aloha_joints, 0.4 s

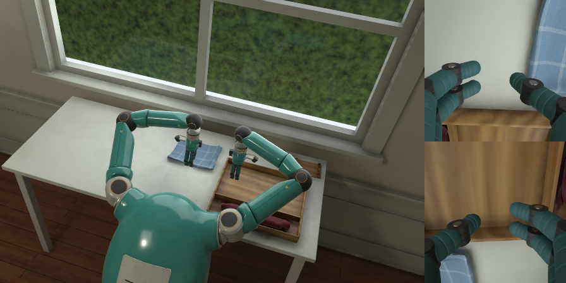R joints 140 77 -76 115 114 -98 -109, 457 -175 112, 0 0 -100, -100 0 0, 30, tips 0 -24 145, 12 23 147, -12 23 147. L joints 141 54 -72 105 -68 98 85, 457 43 113, 0 0 -100, 100 0 0, 30, tips 0 24 145, 12 -23 146, -12 -23 146. Torso joints 234. Base. Camera -782 -331 1403, 73 17 -67, 29 -95 8
[2.458, 0.948, -1.259, 1.837, -1.188, 1.713, 1.480, 0.24, 0.000, 0.024, 0.145, 0.012, -0.023, 0.146, -0.012, -0.023, 0.146, 2.450, 1.350, -1.320, 2.010, 1.995, -1.712, -1.908, 0.24, 0.000, -0.024, 0.145, 0.012, 0.023, 0.147, -0.012, 0.023, 0.147, 0.234, 0.000, 0.000, 0.000]

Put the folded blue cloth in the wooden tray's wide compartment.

[2.402, 1.103, -1.262, 1.774, -1.233, 1.756, 1.255, 0.24, 0.000, 0.024, 0.145, 0.012, -0.023, 0.146, -0.012, -0.023, 0.146, 2.471, 1.037, -1.349, 1.730, 1.939, -1.696, -1.879, 0.24, 0.000, -0.024, 0.145, 0.012, 0.023, 0.147, -0.012, 0.024, 0.147, 0.235, 0.000, 0.000, 0.000]
